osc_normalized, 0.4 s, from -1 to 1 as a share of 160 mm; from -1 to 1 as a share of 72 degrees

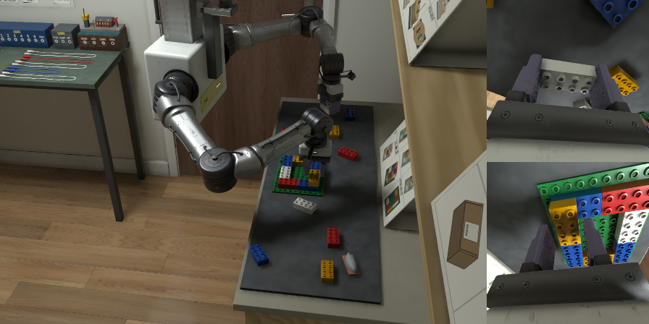R 537 -264 79, 0 0 -100, -99 -17 0, 39. L 492 169 67, 0 0 -100, 67 -74 0, 62. Base. Camera 829 -1657 1119, -29 76 -58, 94 33 -3

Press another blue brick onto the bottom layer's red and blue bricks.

[-0.089, -0.487, 0.031, 0.001, -0.001, 0.102, 0.03, 0.019, -0.511, 0.131, 0.000, -0.001, 0.206, -0.14, 0.000, 0.000, 0.000]
